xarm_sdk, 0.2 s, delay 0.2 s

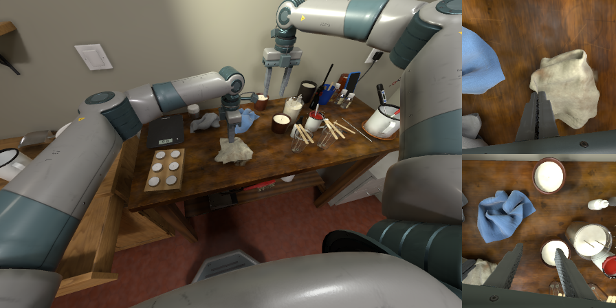R 698 -358 325, 0 0 -100, -14 -99 0, 60. L 603 -143 187, -1 0 -100, -100 0 1, 2. Base. Head -14 50. Camera 131 -22 677, 61 -16 -77, -25 -97 0
right.set_servo_cartesian([697.5, -358.4, 325.3, 179.8, 0.0, -8.1])
right.set_gripper_position(396)
left.set_servo_cartesian([603.3, -142.7, 187.3, 179.4, 0.0, -90.0])
left.set_gripper_position(15)
base.move(0.0, 0.0, 0.0)
head.move(-14.4, 50.3)

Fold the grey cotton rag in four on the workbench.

right.set_servo_cartesian([697.4, -358.4, 325.4, 179.9, 0.0, -8.1])
left.set_servo_cartesian([624.8, -142.5, 170.4, 179.7, -0.1, -90.0])
left.set_gripper_position(0)
base.move(0.1, -0.1, 0.0)
head.move(-14.4, 50.2)
